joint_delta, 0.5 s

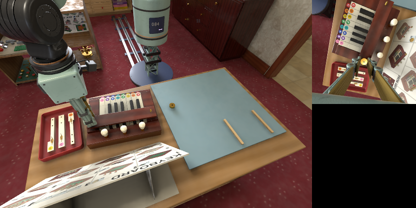R joints 32 62 62 0 56 51, 887 -537 872, 0 0 -100, 99 11 0, 26. Torso joints 146. Camera 1247 -414 1332, -58 23 -78, 33 94 2

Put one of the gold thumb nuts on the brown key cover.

R499499502498498961491
